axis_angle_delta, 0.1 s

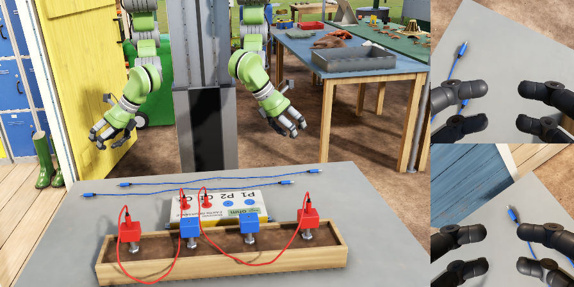R 435 -316 186, -4 -62 -79, -83 45 -32, 26, tips 18 -21 131, 18 21 130, -18 21 130, -18 -22 131. L 479 261 201, 1 56 -83, 92 32 22, 26, tips 18 21 131, 18 -21 130, -18 -21 130, -18 22 130. Base. Camera 1466 13 651, -90 1 -43, 4 100 -6

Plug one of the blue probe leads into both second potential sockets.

right position: -0.4 -3.0 -1.5; rotation: -0.45 0.59 0.67 9.7; gripper: 2.6; thumb: 0.0 0.0 -0.1; index: 0.0 0.0 0.0; middle: 0.0 0.0 0.0; ring: 0.0 0.0 0.0
left position: -1.5 -0.1 -2.0; rotation: 0.67 0.53 -0.53 8.5; gripper: 2.6; thumb: 0.0 0.0 -0.1; index: 0.0 0.0 0.0; middle: 0.0 0.0 0.0; ring: 0.0 0.1 0.0
base: 0.0 0.0 0.0
